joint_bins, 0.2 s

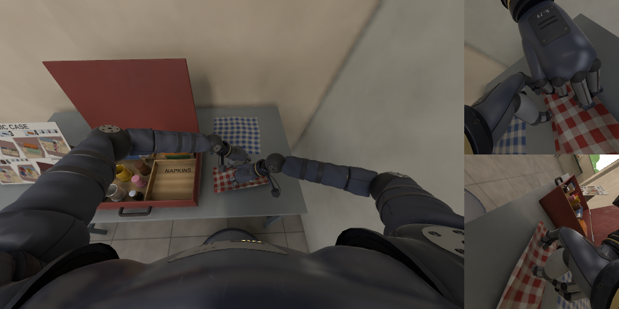R joints 38 43 -79 105 63 -39 -48, 393 -65 49, 24 3 -97, -14 99 0, 45, tips 15 17 124, 23 77 126, 6 77 125, -10 40 66, -21 39 60. L joints 68 16 -111 78 88 -25 -23, 473 -53 49, 0 1 -100, -14 99 1, 46, tips 15 -17 124, 24 -77 126, 6 -77 125, -10 -40 66, -21 -39 60. Torso joints 830. Base. Head -3 58. Camera 119 -4 726, 53 -3 -85, -5 -100 0

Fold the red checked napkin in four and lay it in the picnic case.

126 127 127 124 131 132 123 119 128 128 128 128 128 128 128 128 128 128 128 128 128 128 128 123 128 131 123 135 128 116 122 128 128 128 128 128 128 128 128 128 128 128 128 128 128 128 128 128 128 128 128 128
